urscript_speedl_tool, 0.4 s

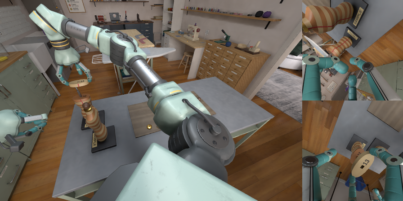R -363 295 490, -2 100 7, 30 7 -95, 93, tips 0 -53 147, 48 27 146, -48 27 146. L -419 355 256, 10 77 63, -12 64 -76, 9, tips 0 0 147, 17 -9 108, -16 -10 108. Base. Head -59 42. Camera 597, 0 67 74, 100 0 0

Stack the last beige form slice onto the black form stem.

speedl(in_tool([-0.031, 0.002, -0.004, 0.00, 0.00, 0.00]), a=5) # right
rq_move(114) # right
set_thumb([0.000, 0.000, 0.000]) # right
set_index([-0.005, 0.000, 0.000]) # right
set_middle([0.005, 0.000, 0.000]) # right
speedl(in_tool([0.000, 0.001, -0.001, 0.00, 0.00, 0.00]), a=5) # left
rq_move(238) # left
set_thumb([0.000, 0.000, 0.000]) # left
set_index([0.000, 0.000, 0.000]) # left
set_middle([0.000, 0.000, 0.000]) # left
set_base([0.000, 0.000, 0.000])
set_head([0.00, 0.00])
